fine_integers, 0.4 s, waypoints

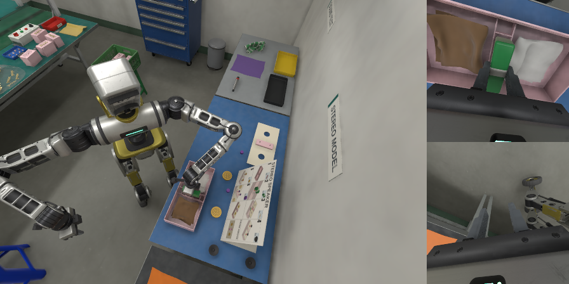R 330 -360 953, 0 0 -100, -100 1 0, 40. L 365 160 866, 0 0 -100, -71 70 0, 29. Base. Camera 694 29 1932, -44 30 -84, 45 89 8
33043,-35960,95277,22055,-22329,-2,4010,36477,15971,86597,12093,-28964,25,2937,0,0,0

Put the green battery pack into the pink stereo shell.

33043,-35960,95277,22056,-22329,-1,4010,36683,15851,83431,12118,-28951,29,1377,-27,-1,1
